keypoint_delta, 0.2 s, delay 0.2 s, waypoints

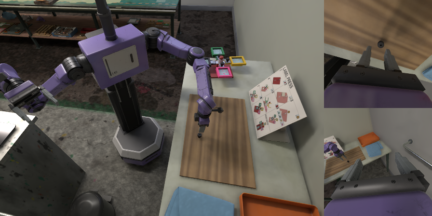R -458 491 408, 76 36 -54, -57 -3 -82, 94. L 176 881 575, -1 100 1, -1 1 -100, 39. Base. Camera 986, -4 77 63, 100 5 0

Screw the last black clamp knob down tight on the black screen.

R500500501500500499500499499 L498537491502501498498501498 B500500501
